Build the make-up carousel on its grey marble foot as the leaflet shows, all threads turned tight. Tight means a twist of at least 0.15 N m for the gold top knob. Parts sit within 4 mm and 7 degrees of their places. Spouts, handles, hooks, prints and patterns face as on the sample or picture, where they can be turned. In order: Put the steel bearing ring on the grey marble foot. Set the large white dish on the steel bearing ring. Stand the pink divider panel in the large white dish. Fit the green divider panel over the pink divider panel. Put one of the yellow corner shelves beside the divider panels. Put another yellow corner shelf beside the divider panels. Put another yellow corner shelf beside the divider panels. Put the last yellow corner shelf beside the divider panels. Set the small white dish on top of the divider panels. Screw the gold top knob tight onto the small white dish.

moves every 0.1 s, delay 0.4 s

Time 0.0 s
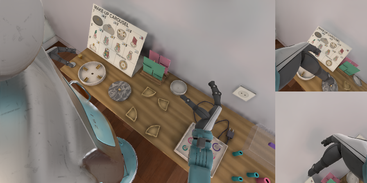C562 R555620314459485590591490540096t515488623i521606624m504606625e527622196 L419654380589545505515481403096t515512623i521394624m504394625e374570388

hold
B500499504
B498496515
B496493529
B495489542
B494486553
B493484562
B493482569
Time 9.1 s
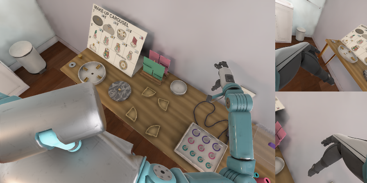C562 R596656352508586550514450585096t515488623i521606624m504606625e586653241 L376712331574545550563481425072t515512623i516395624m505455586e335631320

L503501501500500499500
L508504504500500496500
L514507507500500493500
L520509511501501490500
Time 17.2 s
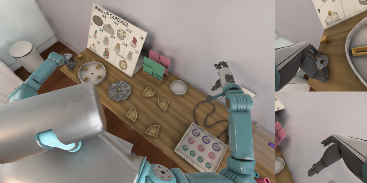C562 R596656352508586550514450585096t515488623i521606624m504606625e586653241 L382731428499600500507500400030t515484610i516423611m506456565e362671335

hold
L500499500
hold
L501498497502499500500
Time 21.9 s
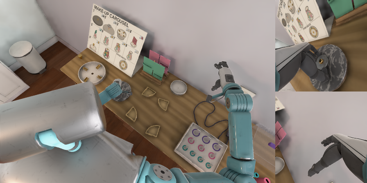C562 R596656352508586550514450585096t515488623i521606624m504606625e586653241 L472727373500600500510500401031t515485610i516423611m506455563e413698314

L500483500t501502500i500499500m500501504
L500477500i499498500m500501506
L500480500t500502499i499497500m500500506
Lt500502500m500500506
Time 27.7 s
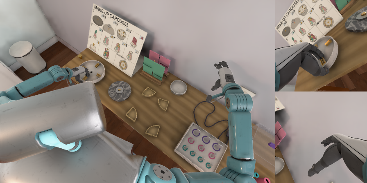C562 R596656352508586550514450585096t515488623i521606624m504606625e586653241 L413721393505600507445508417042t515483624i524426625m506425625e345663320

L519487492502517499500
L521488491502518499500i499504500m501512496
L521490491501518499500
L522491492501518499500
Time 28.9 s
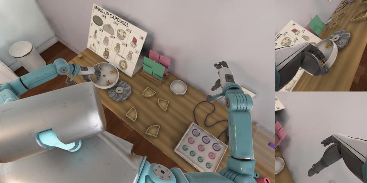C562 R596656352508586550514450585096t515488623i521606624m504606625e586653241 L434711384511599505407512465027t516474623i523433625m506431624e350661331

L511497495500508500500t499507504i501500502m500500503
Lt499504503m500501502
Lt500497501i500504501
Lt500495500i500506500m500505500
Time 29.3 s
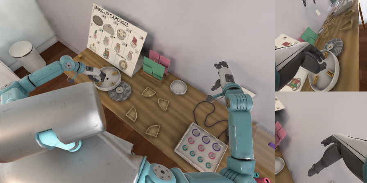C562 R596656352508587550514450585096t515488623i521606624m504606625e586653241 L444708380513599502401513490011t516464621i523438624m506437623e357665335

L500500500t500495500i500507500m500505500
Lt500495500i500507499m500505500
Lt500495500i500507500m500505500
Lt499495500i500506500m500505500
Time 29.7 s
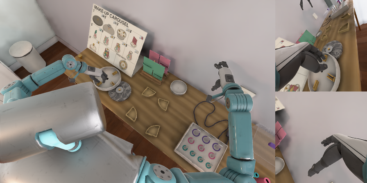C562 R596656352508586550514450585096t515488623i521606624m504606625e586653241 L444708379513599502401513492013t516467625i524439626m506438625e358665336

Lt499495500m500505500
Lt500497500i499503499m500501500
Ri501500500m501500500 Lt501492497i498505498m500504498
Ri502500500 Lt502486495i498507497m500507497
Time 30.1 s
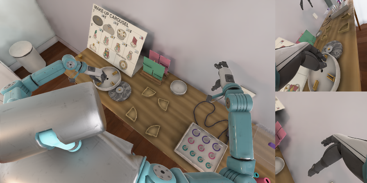C562 R596656352508586550514450585096t515488623i521606624m504606625e586653241 L444708379513599502401513491000t515461625i524447626m506445625e358665336

Rm502500500 Lt502483493i498509496m499508496
Ri502500500
Lm499506497
Lt502487494i498506497
Lm500505497
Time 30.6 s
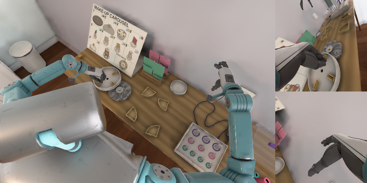C562 R596656352508586550514450585096t515488623i523605624m505606625e586653241 L444708379513599502401513491000t515457624i524450625m506449625e358665336

R499501500t500501500i500496501m500498500
R484507504499496500500t500507501i500490501m500493500 L491503504499498495500t501493496i499502499m500501498
R466516509499490500500t500512501i500486501m500488500 L480507509499496490500t500506500i500493501m500493501
R455520511499487500500t500515501i500488500m500488500 L473510512499494487500t500516501i501486501m500486501
R453522511499487500500t500513500i500489500m500488500 L472510512499494486500t500517502i500488501m500486502
R453522511498487501500t500512500i500489500m500488500 L472510511499493486500i500489500
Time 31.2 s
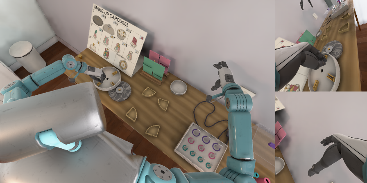C562 R593657353507587549513450586096t515490624i524601625m506604625e585654241 L443708380515599502402515491000t515455623i525450625m506449624e357665335

R453522512498487501500t500513500i500489500m500488500 L473510512499493486500
R453521512498487500500t500513500i500489500m500488500 L473510512499493486500
R454522512499487500500t500511500i500488500m500488500 L474510511500494487500
R454521511499487500500t500509500i500488500m500488500 L482507507500496491500t500499500i499501500m501501499
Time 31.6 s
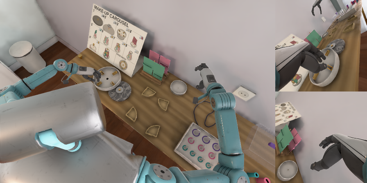C562 R573666358497588548496452588065t515507624i524585626m506588625e583659246 L432712385535594502408534481020t515471624i525437626m506434626e351666326

R454521511498487500500t500509500i500494500m500489500 L493503502500498496500t500499500i499501500
R454521512498486500500t500504500i500495500m500495500
R453522512499486500500t500503500m500496500 L501500500
R453522511499487500500
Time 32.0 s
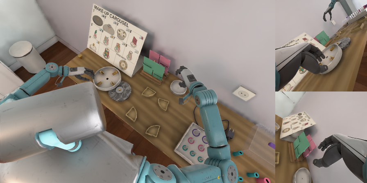C562 R553675363489589545479454586036t515521624i524570626m506573625e578666253 L423715389551586505418550473024t515473624i525434625m506434626e351672320

R453521511498487500500t501509498i499495499m500494499
R454521512498487500500t500501500i500500499m500499500
R454522512499487500500t500501500i500501500
R453521512499487500500
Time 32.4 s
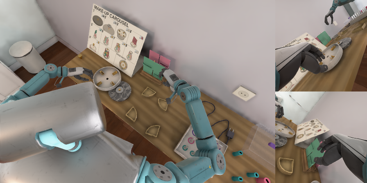C562 R533685367480590539462456581025t515525625i524566626m506566625e572671263 L423716389551586506418551473022t515472624i524434625m507435625e352672319

R453521512499487499500
R453521512499487499500
R453521512499487499500
R453521511499487499500
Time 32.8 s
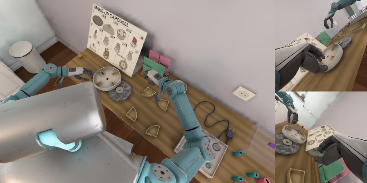C562 R512694372473591533447458574022t515528624i524565625m506565625e563675274 L423716389551586505418551473022t515472624i524434625m507435625e352672319

R453521511499487499500
R453521512499488499500
R455521512498488499500
R469514508499491500500
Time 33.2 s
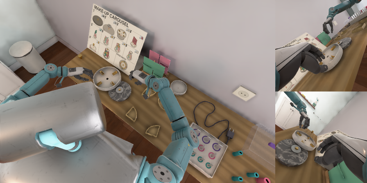C562 R495702377470592526434460564022t515528624i524566626m506565625e554676283 L423716389551586505418551473022t515472624i524434625m507435625e352672319

R487506503
hold
hold
R501500500
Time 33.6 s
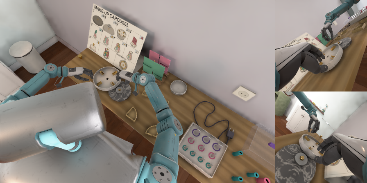C562 R474711382466592518423462551022t515528624i524566626m506565625e535674296 L423716389551586505418551473022t515472624i524434625m507435625e352672319

hold
hold
R501500500
hold
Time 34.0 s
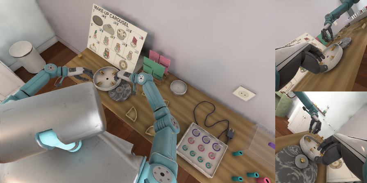C562 R474712382466592518423462551022t515528624i524566626m506565625e535675296 L423716389551586505418551473022t515472624i524434625m507435625e352672319

hold
R497507502 L504507500
R493515504500500499500 L508514500
R492517504 L509516501
R493514503500499500500e491497505 L508513501501500500500
R495512503e494495505 L507511500
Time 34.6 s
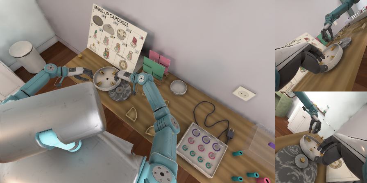C562 R474713382466592518423462551022t515528624i524566626m506565625e534675297 L423716389551586505418551473022t515472624i524434625m507435625e352673319

R496510503t500502500i500497500m500497500e495496504 L506510500t500497500i500503500m500502500
R498506502t500504500i500494500m500495500e498498502 L503506501t500495500i500505500m500504500
R500502501500501500500t500504500m500495500e502498501 Li500505500
Rt500504500i500494500m500495500e504497501 L500500500500501500500t500496500i500506500m500504500
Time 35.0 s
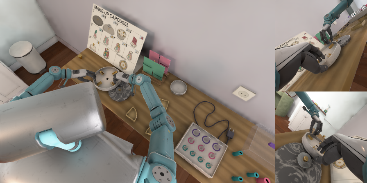C562 R471719383466592518422462550022t515528624i524566626m506565625e530674299 L427722390551586506418551473022t515472624i524434625m507435625e356677320

Rt500504500i500494500m500495500 Lt500496500i500506500m500504500
R500500500500501500500t499504500i500494500m500495500 Lt500496500i500506500m500504501
Rt499504500i500494500m500495500e504497501 Lt500501500i500506500m500504501
R500500499500500500500t500499500i500494500m500495500 Li500506500m500505500
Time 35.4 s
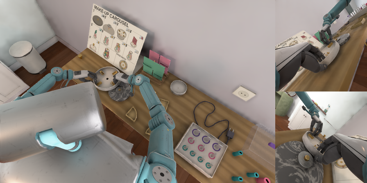C562 R470721384466592518423462551012t516532624i524560626m506560626e530673300 L428724390551586506418551474013t515467624i524440626m507439625e357678320

R500499500500499500500t501501499i500498499m500499499 L500499500500499501500m500506500
R501496499502499501500t501506498i499496498m500498498 L501493499501499502500t500498499i500502499m500502499
R502492499503499503500t501510497m500498498 L501487499503500503500t501493498i499504498m500502498
R502488498505500504500t501510497i498496498m500497498 L501480499505500504500t501488497i498506498m499503498
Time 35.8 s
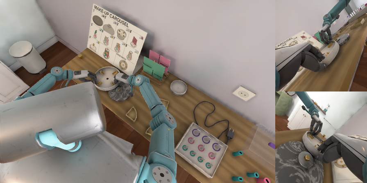C562 R470720384467592519423462551004t515535625i524554626m506554626e531672300 L428724390551586506418551474007t515467625i524447626m507444626e357678320

R502487498505500505500t500510497i498495498m500496498 L501478499505500505500t501486496i498507497m499504498e484482501
R501491499t500511497i498494498 L501485499504500503500e489486501
Rt500512497m500495498 L500494499i498508497m500505498
R500499500501500500500i499493498
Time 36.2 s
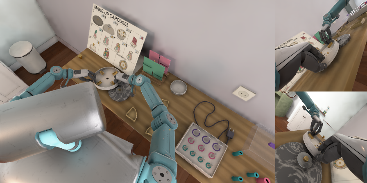C562 R470718384464591521423459549002t516536624i524553626m506554625e532672299 L428720390548587508416549475003t516466624i524448626m507447624e355676320

L500499500
hold
hold
hold
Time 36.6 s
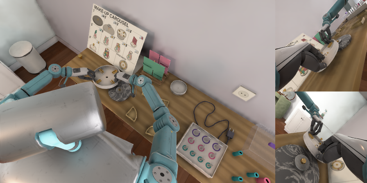C562 R471715383461589524425454548001t515537624i523553626m507554625e534674297 L428715389545589513415546477001t516464624i524449626m506448625e351671320

R499499499
hold
R499500499500499501500
R499500500
hold
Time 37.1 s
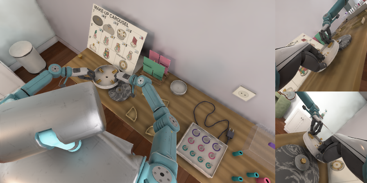C562 R471715383461589525425454548001t515537624i524553626m507553625e535674297 L428715389545588512415547477001t515464624i524449626m507448625e351671320

hold
R504493489501507499500e526501489 L506493498501507499500
R507487476502514499500e544504477 L512487497501514498500
R507486469502516500500e539509470 L515486497502516499500
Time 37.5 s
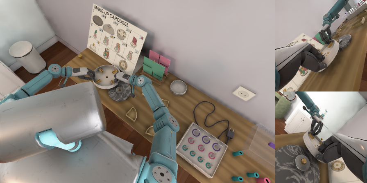C562 R470715383461589524425454547001t515537624i524553626m507553625e534674297 L428715390545588512415547477001t515464624i524449626m507448625e351671320

R504489470502516501500e519519466 L515489498502516499500
R502493472503516500500 L515494498502517499500
R504497473503517500500 L517498497502517498500
R505500474502518500500 L520502497502517498500
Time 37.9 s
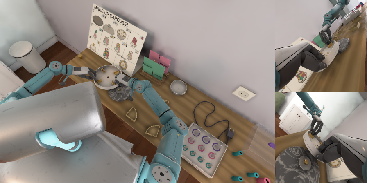C562 R473712376467589532432454558001t515537624i524553626m507553625e547676289 L432711388547588507413548491001t515464624i524449626m507448625e354671325

R505503474502518499500 L521504497502518499500
R504504475503518499500 L521504497502518499500
R503506476503518499500 L521505496502518499500
R502506477502518499500 L522505496502517499500
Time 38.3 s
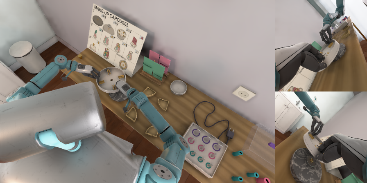C562 R475710364476588542448452571001t515536624i524553626m507553625e544690271 L439710387550587497414549514001t515465624i524449626m507448625e363674333

R502506478502517499500 L523504496502517499500
R502504484501512499500e473508472 L517502497501512499500
R501502493501506499500e488503489 L508501498
L501500500500501500500
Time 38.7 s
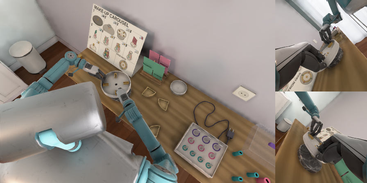C562 R477712354489586549467450580001t515536624i524553626m507553625e530700252 L448713385549586487422550538001t515465624i524449626m507448625e377675342

hold
R499501500 L500500500
R500505500 L500504499500500500500
R500511499501500501500 L499509499
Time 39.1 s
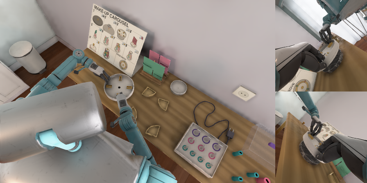C562 R478713350496586552476449583001t515537624i524553626m507553625e523702245 L453713384547586483427550547001t515464624i524449626m507448625e383675345

R500513499t499512495m499496498 L500511499501500500500
R500511500 L500509500
R500508500 L500507500
R499506500 L500506500
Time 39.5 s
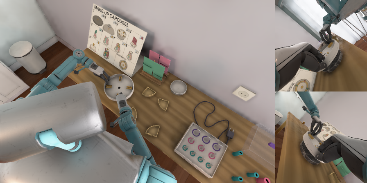C562 R478715350496585552477449583001t515537624i524553626m507553625e523702244 L452715384547586483427549547001t515464624i524449626m507448625e384675345

R499504500 L500504500
hold
R500500500 L500500500
hold
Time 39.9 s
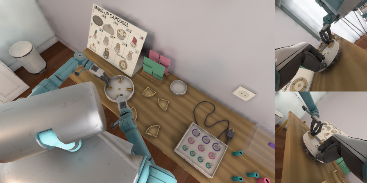C562 R478719350495585552477448582001t515537624i524553626m506553625e523702243 L453718384547587484427549547001t515464624i524449626m507448625e384676345

Rt500511497i499495498m500497499 L500500500500500501500t500489497i498506498
Rt500505499i499497499m500499499 Lt500495499i499503499m500502499
Rt500499500i500501500m500501500 L500500500500501500500t500501500i500500499m500499500
R500501500 Li500499500
Rt500498500i500502500m500501500 Lt500502500i500498500m500498500
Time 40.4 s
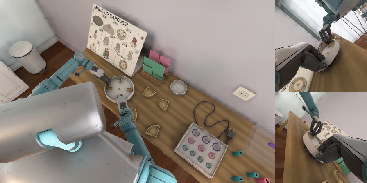C562 R478720350495585552477448582001t515537624i524553626m506553625e522702243 L452719384547587484426548547001t515464624i524449626m507448625e385676345

R500496497t500498500i500502500m500502500 L497495500t500502500i500498500m500498500
R501488493t500496500i500504500m500504500 L493488502t500504500i500496500m500496500
R501477489t500494500i500510499m500509500 L490476504500499500500t500506500i501487501m500491500
R501467486t500496500i500510499m500508499 L488466504t500503500i501487500m500491500
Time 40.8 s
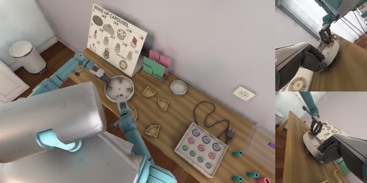C562 R478720350495585552477448582004t515535624i524555626m506555625e522702243 L452719384546587484427548548004t515466624i524447626m507446625e385676345

R501473489t500499500i499507498 L490472503t501500500i498493498
R501488496i500501500m500501500 L496488501t500498500i499500499m500498500e494493503
Ri500498500 Lm500501500
Rm500498500 Li500503500
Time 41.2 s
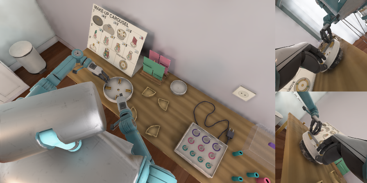C562 R478711346495585552477448582018t515530624i524564625m507563625e523702241 L449710386546587484426548547019t515471624i525436627m507438625e380673345

R500500500i500498500m500499500 L500500500
hold
R503496504499501501500t500501500i500498500m500499500 L499498502500498500500
R514485517497506504500t501503500i500499500m500498500e504499522 L497493509499491500500
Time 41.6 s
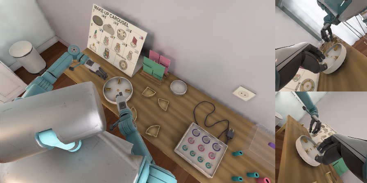C562 R479708345495585552477448582018t515530624i524564625m507564625e524702241 L448707386546587484426548547018t515469624i524436625m507437625e379671346

R525475529495510507500t500499500i500500501m500499500e515495541 L495489515498484500500
R529471534493511509500t500501500i500499500m500499500e526489552 L494487517498481500500
R531471534493511509500t500499500i500499500m500501500e530482554 L494487517499481500500
R530471534493512509500m500501500e531476552 L494487517499481500500
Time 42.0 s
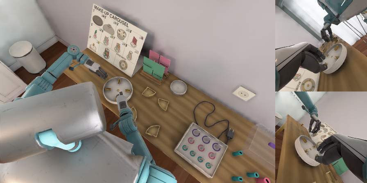C562 R481705348495586551481449584016t515531624i524563625m507563625e524702245 L447705387547587486424548543017t515469624i524437625m507437625e377671345

R530471534493512509500m500501500e531470549 L494487517499481500500
R530471534493512509500m500499500e527467544 L494487517499482499500
R531472535494512509500m500499500e523466539 L495486516499482499500
R532474536494512510500e516469534 L495486517499481499500
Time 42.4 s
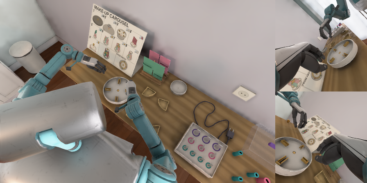C562 R494693362491590543502457590016t515531624i524562625m507563625e536695267 L445700395549587498415549519017t515469624i524437625m507437625e370671342

R533477536495511510500e514469529 L495487517499481500500
R534481536495511510500e510470525 L495487517499481500500
R536486537496511510500e511469522 L495487516499481499500
R536493538497511510500e507472519 L495487517499481499500
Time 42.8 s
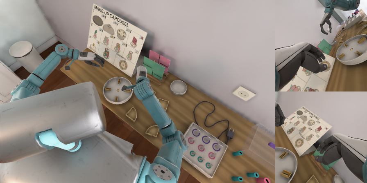C562 R507681377485592536524468592016t515531624i524562625m507562625e546681285 L443694403549587510413549494017t515469624i524437625m507437625e364669338

R538499538498511510500e501478516 L495487517499481499500
R538503538498510510500 L495486517499481499500
R539508536499510510500 L495487517499482499500
R539512535500510510500 L495487517499482499500
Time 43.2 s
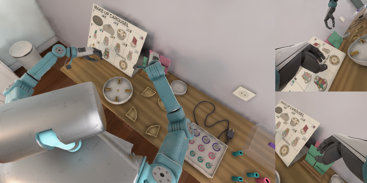C562 R522675392477592533542479588016t515531624i524562625m507562625e550668294 L440689411545587521419549469017t515469624i524437625m507437625e358665337

R534514530500508509500 L496487517499481499500
R520509517500505505500 L496486517499481499500
L496488515499483499500
L497493509499490499500
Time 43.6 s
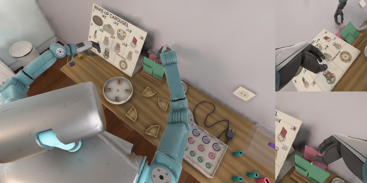C562 R538678408467588534557490581016t515531624i524562625m507562625e547659301 L438683418539587531431550448017t515469624i524437625m507437625e356660338

hold
L499500501500499500500
R500501500
hold
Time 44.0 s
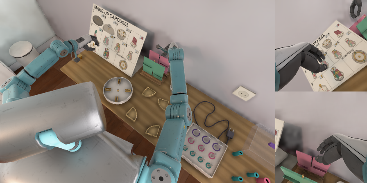C562 R543680412464586536561493579016t515531624i524562625m507562625e545656304 L436678424532587538445550433017t515469624i524437625m507437625e358662339

hold
R501509498502500500500
R501517497504499499500
R501520497
R501518499501500500500
